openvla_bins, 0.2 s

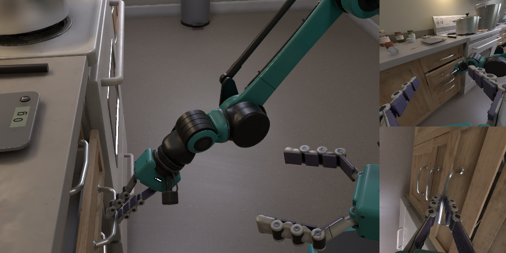R -155 183 881, -66 68 33, -74 -49 -46, 11. L 112 81 558, -87 -7 48, 42 -61 67, 116. Camera 1322, 0 -81 -58

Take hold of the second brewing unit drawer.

167 125 132 132 133 124 0 129 128 128 128 128 128 255
